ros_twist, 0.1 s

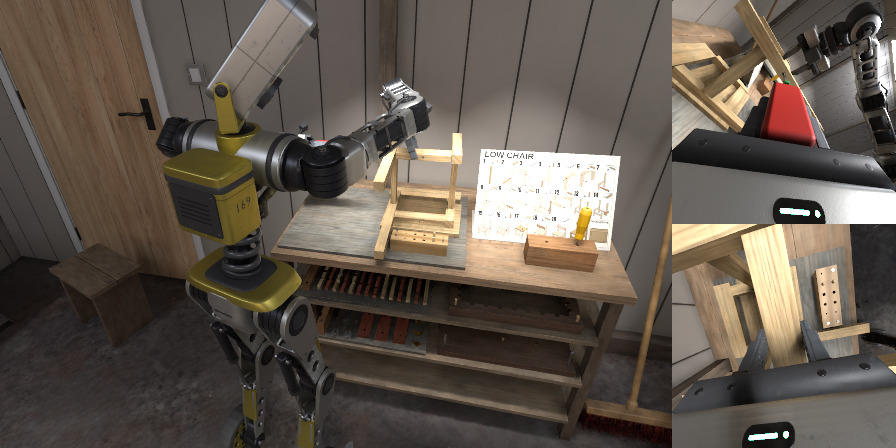R 603 -202 1052, 10 -32 -94, -96 -29 0, 44. L 531 56 1044, 27 -96 -1, -68 -20 70, 42. Base. Camera -650 -687 1620, 71 46 -53, 51 -86 -4

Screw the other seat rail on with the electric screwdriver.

right_twist: {linear: {x: 0.000, y: 0.000, z: 0.000}, angular: {x: 0.00, y: 0.00, z: 0.00}}
right_gripper: {position: 0.034}
left_twist: {linear: {x: 0.009, y: -0.032, z: 0.003}, angular: {x: 0.00, y: 0.00, z: 0.00}}
left_gripper: {position: 0.032}
cmd_vel: {linear: {x: 0.000, y: 0.000}, angular: {z: 0.00}}
